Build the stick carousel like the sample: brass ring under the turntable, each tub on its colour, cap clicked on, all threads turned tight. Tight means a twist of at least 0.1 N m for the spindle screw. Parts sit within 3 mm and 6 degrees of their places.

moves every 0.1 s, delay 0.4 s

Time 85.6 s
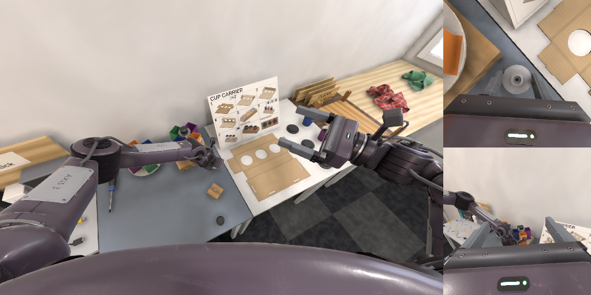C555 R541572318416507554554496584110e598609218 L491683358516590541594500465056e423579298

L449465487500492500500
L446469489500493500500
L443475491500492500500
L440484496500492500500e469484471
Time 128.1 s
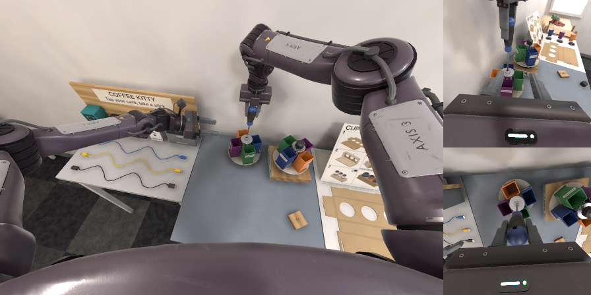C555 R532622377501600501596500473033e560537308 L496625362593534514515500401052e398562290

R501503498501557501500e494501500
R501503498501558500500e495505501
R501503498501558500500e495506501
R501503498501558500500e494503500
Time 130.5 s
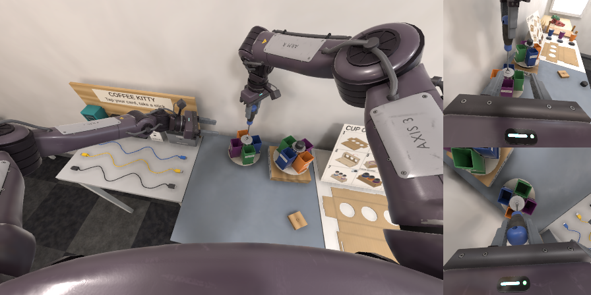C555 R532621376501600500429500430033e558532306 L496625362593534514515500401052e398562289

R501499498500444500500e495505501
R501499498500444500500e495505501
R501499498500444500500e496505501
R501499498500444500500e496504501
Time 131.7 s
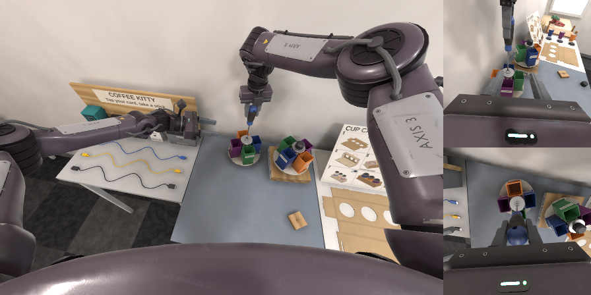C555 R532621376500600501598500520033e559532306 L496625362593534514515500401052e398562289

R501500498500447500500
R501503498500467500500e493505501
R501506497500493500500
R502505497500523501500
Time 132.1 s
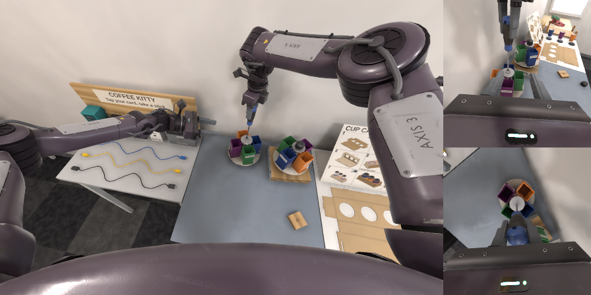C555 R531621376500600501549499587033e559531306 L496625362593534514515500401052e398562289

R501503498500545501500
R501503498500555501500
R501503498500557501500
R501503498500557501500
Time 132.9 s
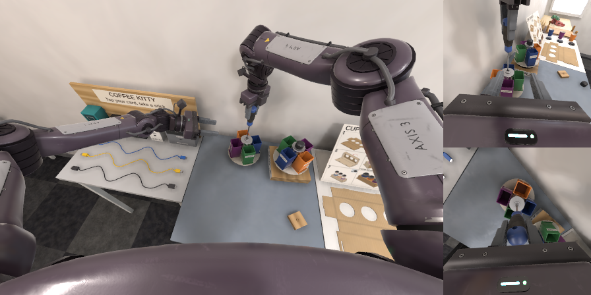C555 R532622377500600501584500555033e559537307 L496625362593534514515500401052e398562290

R501503498500558501500e494505501
R500503498501557500500e494503500
R500503498501557500500
R500503498501557500500e496506501
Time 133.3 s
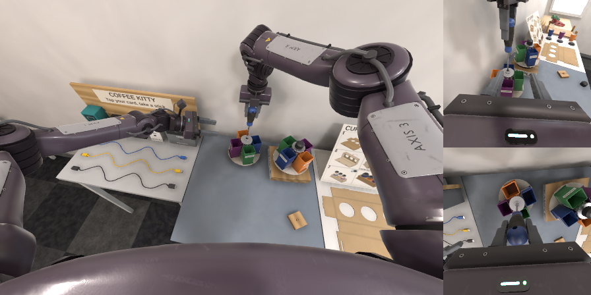C555 R532622377501600501596499473033e559538308 L496625362593534514515500401052e398562290

R501503498501557501500e495500500
R501503498501557501500e496501500
R501503498501557500500e497506501
R501503498501558500500e496506501
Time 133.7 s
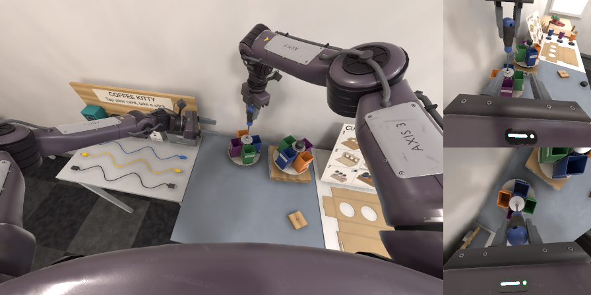C555 R532622376501600500542499409033e558538308 L496625362593534514515500401052e398562290

R501503498501558500500e495503500
R501503498501557500500e494503500
R501503498501557500500e497506501
R501503498501557500500e497505501
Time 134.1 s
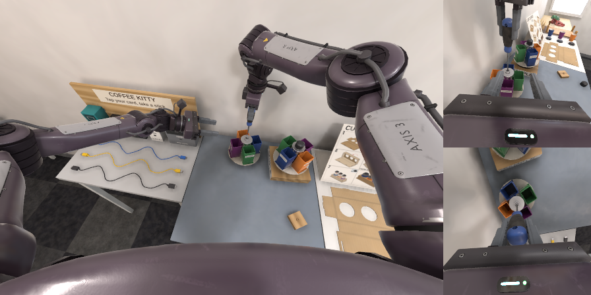C555 R532622376501600499460500409033e558538308 L496625362593534514515500401052e399562290

R502503498501553501500e497504500
R502503498500534501500
R502503498500513500500
hold
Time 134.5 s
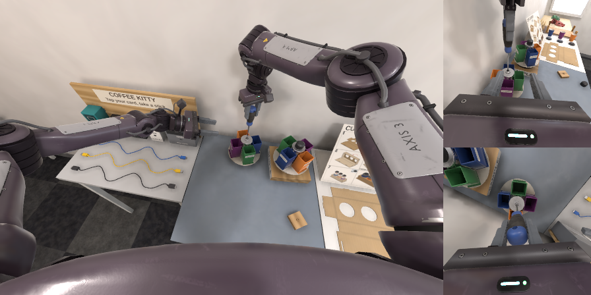C555 R532622376501600499402500481033e558538308 L496625362593534514515500401052e399562290

hold
R501499497
R502496497501497500500
R502496498501477500500
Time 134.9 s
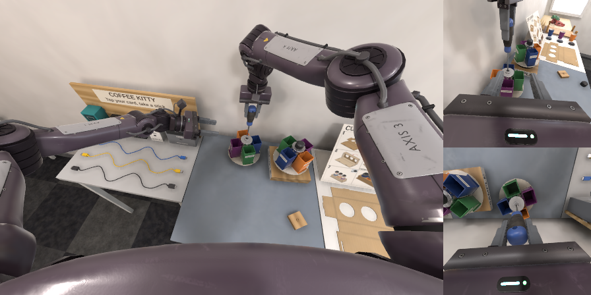C555 R532622376500600499401500510033e558538308 L496625362593534514515500401052e399562290

R502497497500455500500
R502498497500446500500e494489498
R501499497500444500500
R502499497500444500500e494495499
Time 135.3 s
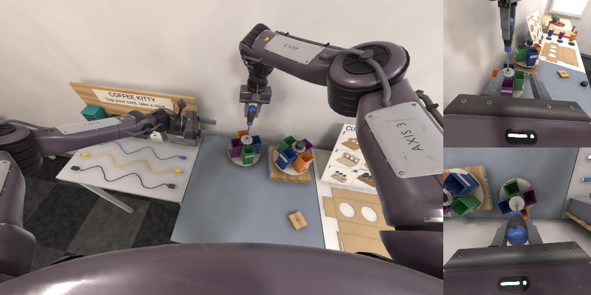C555 R532621376500600499400500504033e558538307 L496625362593534514515500401052e398562289

R501499498500444500500e495501500
R502499498500444500500e495505501
R501499498500444500500e495505501
R501500498500444500500e496505501
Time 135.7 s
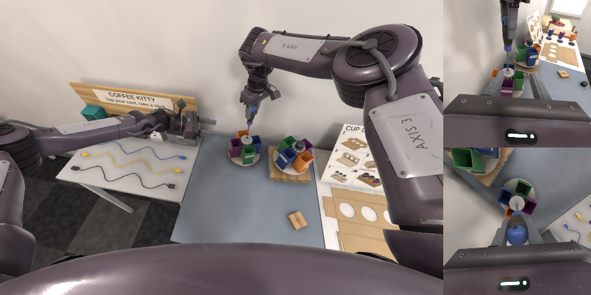C555 R532621376501600499429500429033e558532306 L496625362593534514515500401052e398562289

R501499498500444500500e496505501
R501499498500444500500e496505501
R502499498500444500500e496505501
R502500497500444500500
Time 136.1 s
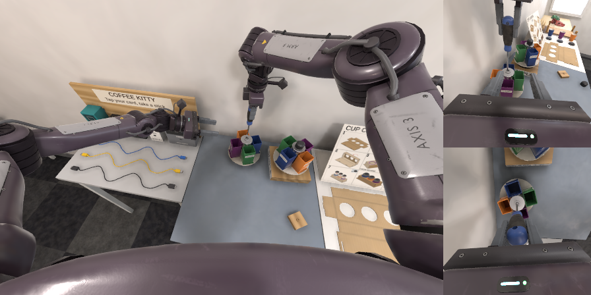C555 R532621376501600500507500400033e558531306 L496625362593534514515500401052e398562289

R501500497500444500500e496504501
R500499498500444500500e496506501
R501499498500444500500e495505501
R501499498500444500500e495505501
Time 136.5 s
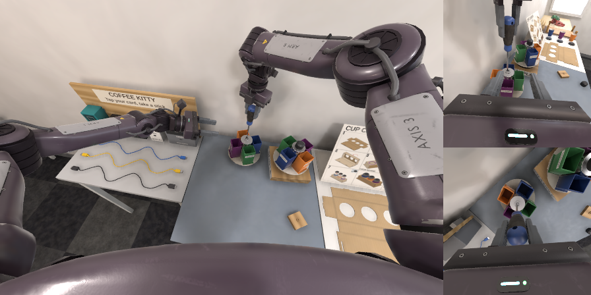C555 R532621376501600501580500440033e559532306 L496625362593534514515500401052e398562289

R501499498500444500500e495505501
R500499497500444500500e495504501
R500499497500444500500e494503501
R501499497500444500500e494504501
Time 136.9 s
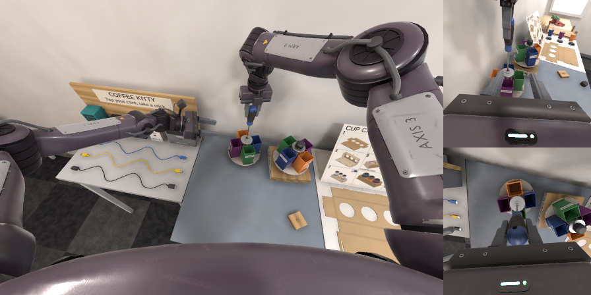C555 R532621376500600501598500521033e559531306 L496625362593534514515500401052e398562289

R501500497500448500500e494505501
R501503497500467500500
R501506498500492500500
R501505498500522500500
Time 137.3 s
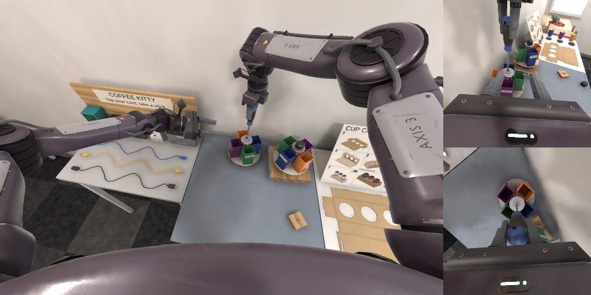C555 R531621376500600501549500587033e559532306 L496625362593534514515500401052e398562289

R501503498500545501500
R502503498500555501500
R502503498500558501500
R501503497500558501500
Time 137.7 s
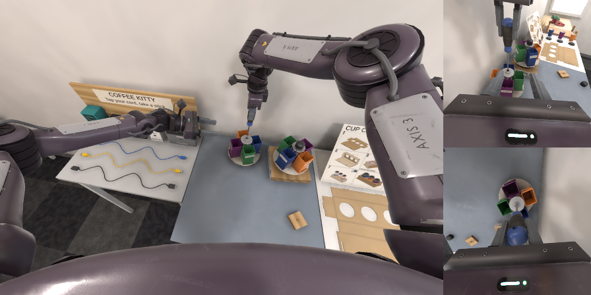C555 R531622376500600500518500598033e559532307 L496625362593534514515500401052e398562289

R501503497501557501500e498508501
R501503497501557501500e496502500
R501504498500557501500e495504501
R500504498500557501500e494506501
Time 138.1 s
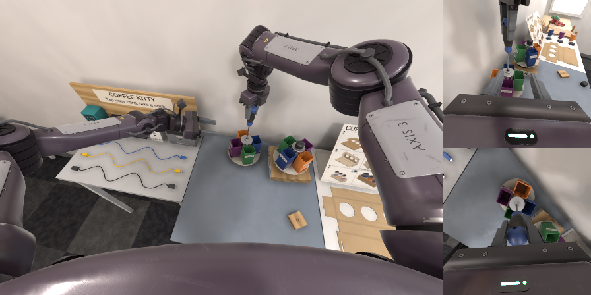C555 R532622377500600500584499555033e559537308 L496625362593534514515500401052e398562290

R500504498500557500500e495505501
R500504497501557500500e495503500
R501504498501558501500e497503500
R501504498501558501500e498506501
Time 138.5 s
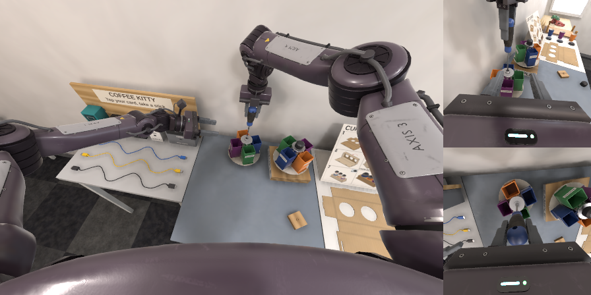C555 R532623377501600500596500473033e559538308 L496625362593534514515500401052e398562290

R501504498501557501500e496507501
R501504498501557501500e497506501
R501504498501557500500e497506501
R501504498501557500500e495503500
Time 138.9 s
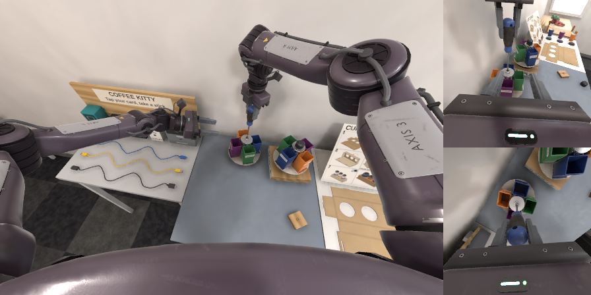C555 R532622377501600500542499409033e558537308 L496624362593534514515500401052e398562290

R501504498501558500500e495504500
R501504498501558500500e495505500
R501504499501557500500e497505501
R501504498501557500500e498505501
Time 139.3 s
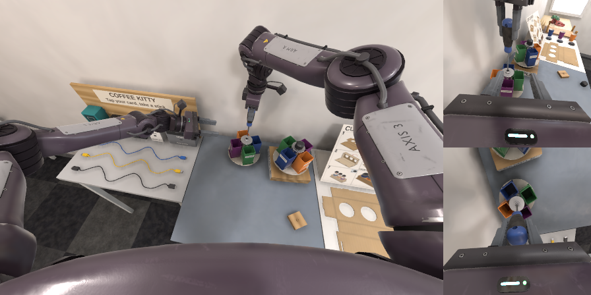C555 R532622376501600499450500413033e558538308 L496625362593534514515500401052e399562290

R501504498501554500500e498507501
R502504498501534501500e498506500
hold
hold
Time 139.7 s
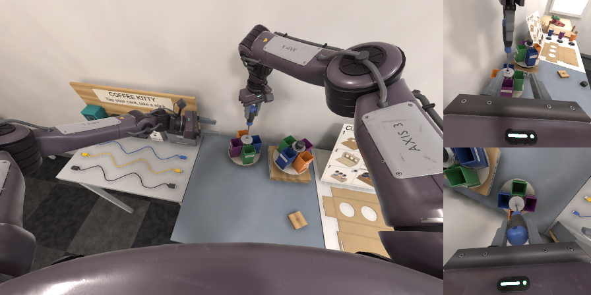C555 R532622376501600499404500470033e558538308 L496625362593534514515500401052e399562290

R501504498500501500500
hold
hold
R501500498
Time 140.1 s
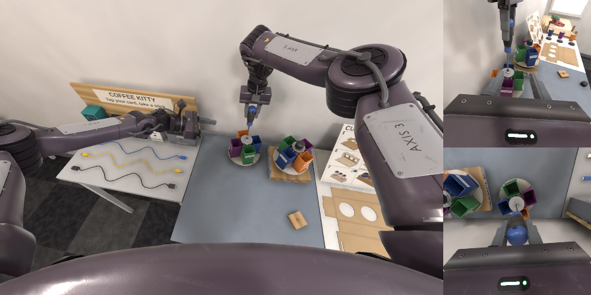C555 R532622376500600499401500510033e558539308 L496625362593534514515500401052e399562290

R501496498501496500500e498495499
R502496498501477500500e498491499
R502496497501456500500
R502498496501446500500
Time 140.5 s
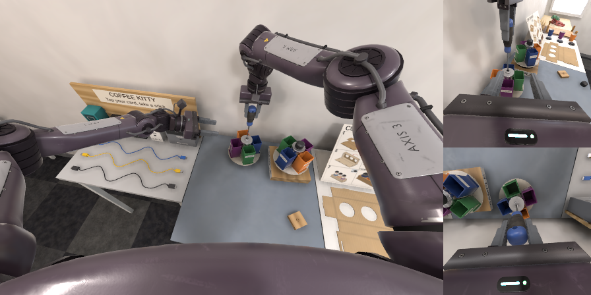C555 R532622376500600499401500511033e558539308 L496625362593534514515500401052e399562290

R502499497500444500500
R502499498500444500500e491500500
R501499498500444500500e494502500
R502500498500444500500e493505501
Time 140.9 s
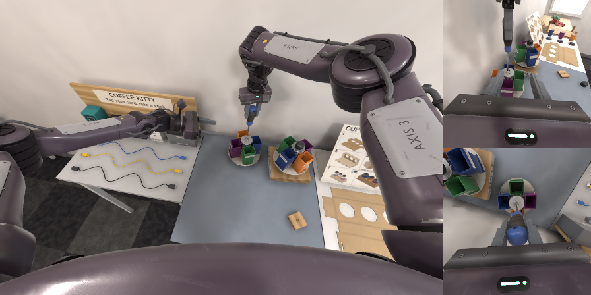C555 R532622376500600500410500456033e559534307 L496625362593534514515500401052e398562289

R502499498500444500500
R501499497500444500500e495504501
R501499497501444500500e496507502
R501500498500444500500e496506501
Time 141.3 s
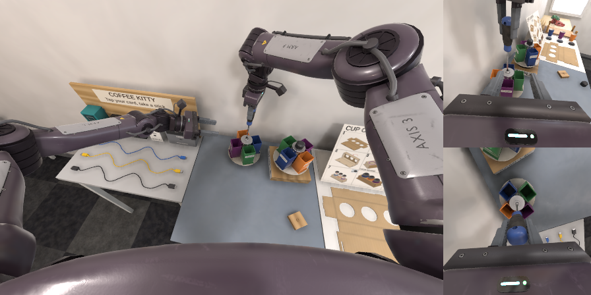C555 R532621376501600500465500406033e558532306 L496625362593534514515500401052e398562289

R501500498500444500500e495505501
R501499498500444500500e494505501
R501499497500444500500e496505501
R500499497500444500500
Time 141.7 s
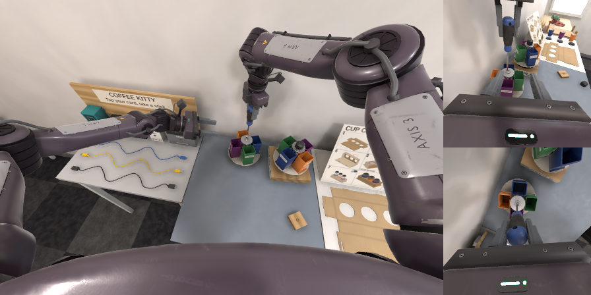C555 R532622376501600500556500417033e558532306 L496625362593534514515500401052e398562289

R501499497500444500500e495501500
R501499498501444500500e496508502
R501499498500444500500
R501500497500444500500e494504501
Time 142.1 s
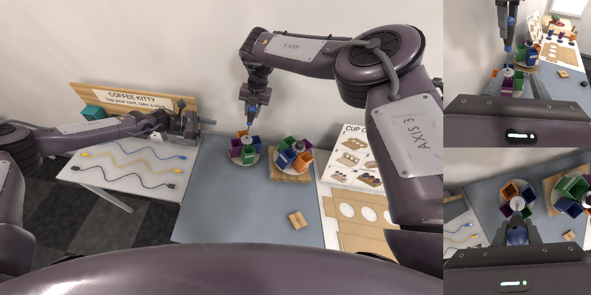C555 R532621376500600501597500478033e559532306 L496625362593534514515500401052e398562289

R500499497500443500500e495505501
R501499497500443500500e495504501
R501500497500448500500e494504501
R502504497500468500500
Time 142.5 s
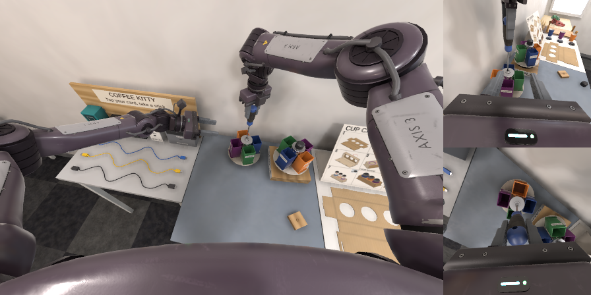C555 R532621376500600501581499559033e559532306 L496625362593534514515500401052e398562289

R501506498500493500500
R501504498500522500500
R501504498500545500500
R502504498500555501500
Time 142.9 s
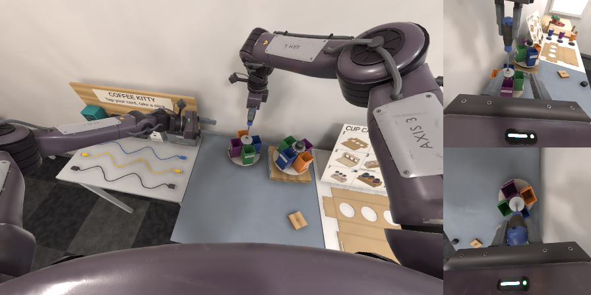C555 R531622376500600501515499599033e559531306 L496625362593534514515500401052e398562289

R502504498500557501500
R502504498500557501500
R501504498500557501500e496507501
R501504497501558501500e496503500
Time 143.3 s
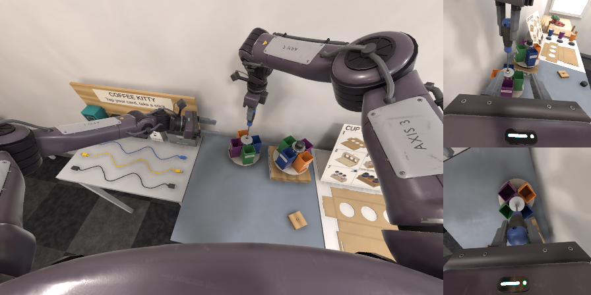C555 R532622377500600501553499585033e559534307 L496625362593534514515500401052e399562290

R500504497501558500500e498505501
R500504498501557501500e497506501
R501504498500557501500e496506501
R500504498501557501500e495504500
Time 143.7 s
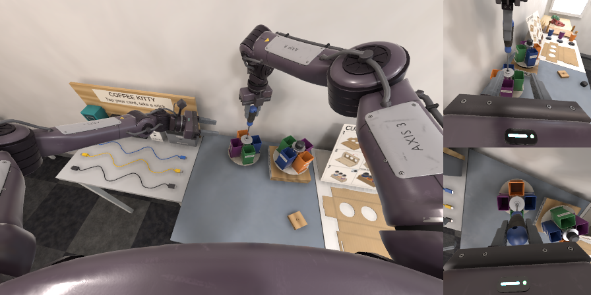C555 R532622377501600501600499505033e559538308 L496625362593534514515500401052e398562290

R500504498501558500500e495503500
R500504498501557500500e496506501
R501504498501557501500e497506501
R501504498501558501500e495504500
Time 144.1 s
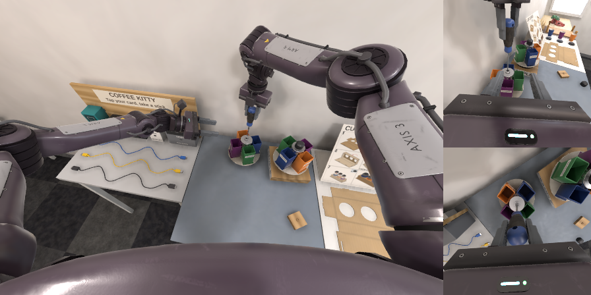C555 R532623377501600500576499435033e558538308 L496625362593534514515500401052e399562290

R501504499501558501500e496503500
R500504498501557500500e495503500
R500504498501557500500e498505501
R501504498501557500500e498506501
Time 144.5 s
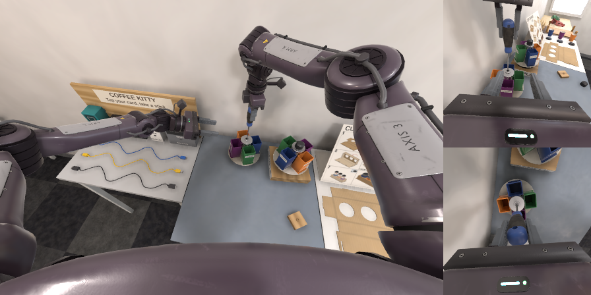C555 R532623376501600499501499400033e558539308 L496626362593534514515500401052e399563290

R501504499501558501500e496505500
R501504499501558501500e497505500
R501504498501553500500e497504500
R501504498501533500500e497503500
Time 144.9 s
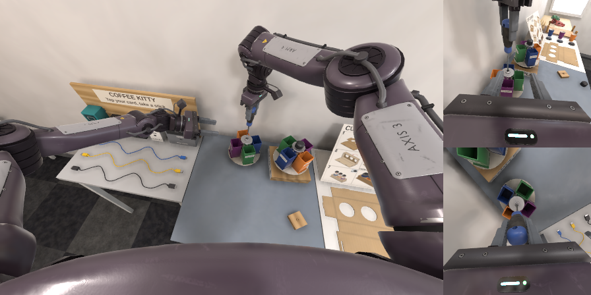C555 R532623376501600499425500433033e557538308 L496625363593534514515500401052e399562290

R501504498501513500500
hold
hold
R502500498
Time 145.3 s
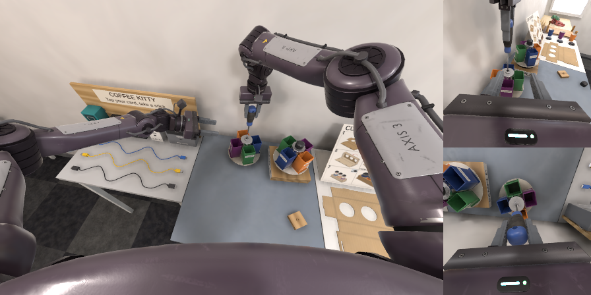C555 R532623376500600499400500505033e557538308 L496625362593534514515500401052e399562290

R502497498500497500500
R502496498500477500500
R501496498501455500500
R501497497501446500500
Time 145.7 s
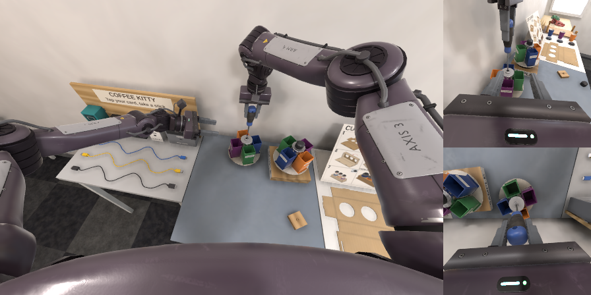C555 R532623376500600499401500510033e558538308 L496625362593534514515500401052e399562290

R502499496500445500500
R502499497500444500500
R502500498500444500500e494500500
R501500498500444500500e495505501
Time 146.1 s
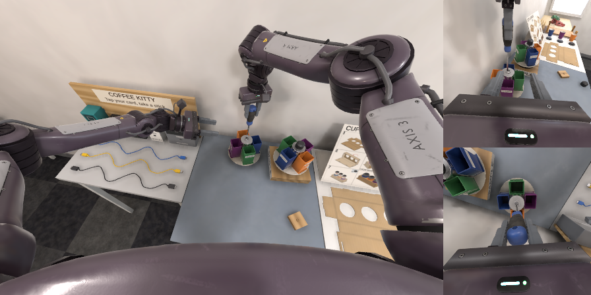C555 R531622376500600499406500465033e558535307 L496625362593534514515500401052e398562289

R501500498500444500500e495505501
R501499498500444500500e495505501
R501499498500444500500e496505501
R502499497500444500500e496504501
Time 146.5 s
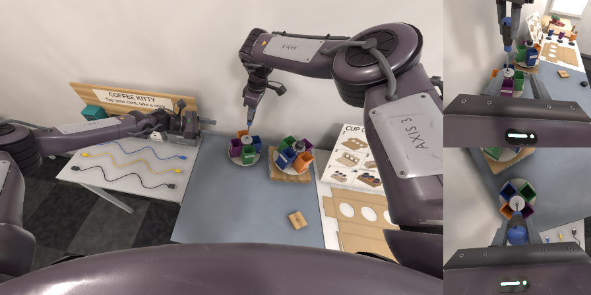C555 R532622376501600500464500407033e558532306 L496625362593534514515500401052e398562289

R502500497500444500500e496504501
R501499498500444500500e495505501
R501499498500444500500e494505501
R500499498500443500500e495505501
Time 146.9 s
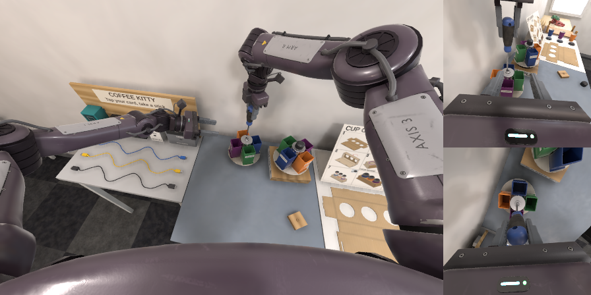C555 R532622376501600500547500412033e558532306 L496625362593534514515500401052e398562289

R500499498500443500500
R501500497500444500500e495505501
R501499497500444500500e497506501
R501499497500444501500e496505501
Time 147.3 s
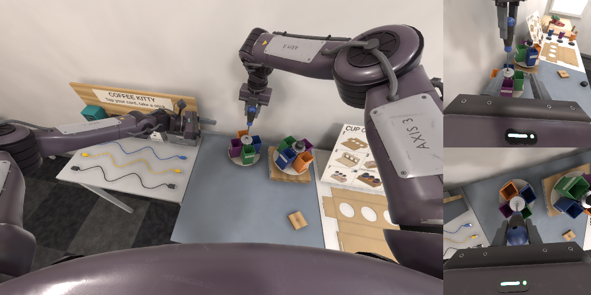C555 R532622376501600501599500489033e559532306 L496625362593534514515500401052e398562289

R501499497500444501500e495504501
R501500497500444500500e494505501
R501500497500448500500e493505501
R501503497500467500500
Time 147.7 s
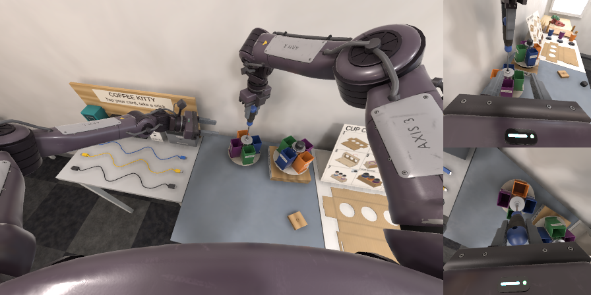C555 R532622376500600501581500559033e559532306 L496625362593534514515500401052e398562289

R501506498500492500500
R501505498500521500500
R501504498500543500500
R501504498500553501500
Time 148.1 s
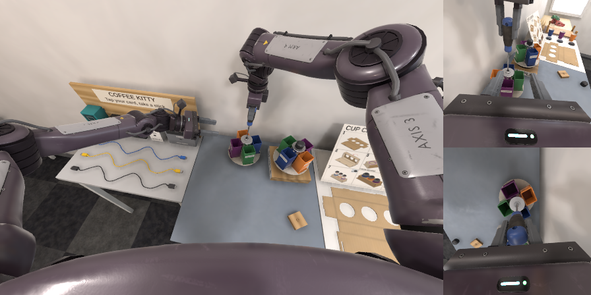C555 R532622376499600500513500599033e559532306 L496625362593534514515500401052e398562289

R501504498500555501500
R502504498500555501500
R501504497501555501500e500507501
R501504497501555501500e499502500
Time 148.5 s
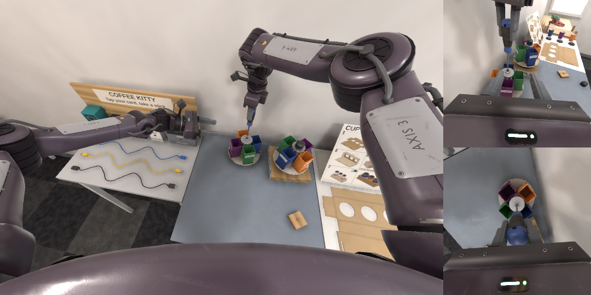C555 R532622377500600500560499580033e558536308 L496625362593534514515500401052e399562290

R501504498501555501500e498506501
R501504498500555501500e495506501
R501504498500555501500e496505501
R500504498501555500500e495503500
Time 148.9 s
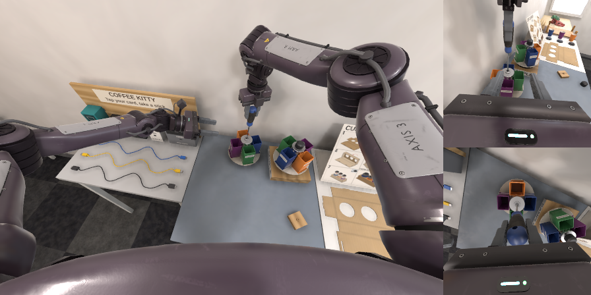C555 R532622377501600501599499511033e559538308 L496625362593534514515500401052e398562290

R500504498501555500500e497504501
R500504498501555501500e498507501
R501504498501555501500e495505500
R501504499501555501500e495503500
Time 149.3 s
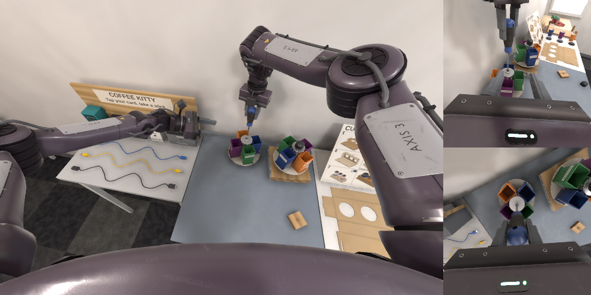C555 R532623377501600500576499435033e558538308 L496625362593534514515500401052e398562290

R501504498501551501500e496504500
R500504498501533500500e498505501
hold
R501504499
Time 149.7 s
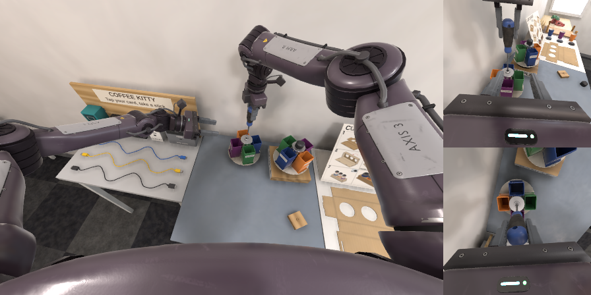C555 R532622377501600499504499400033e557538308 L496625362593534514515500401052e398562290

hold
hold
R501504499501509501500
R501504498501517501500
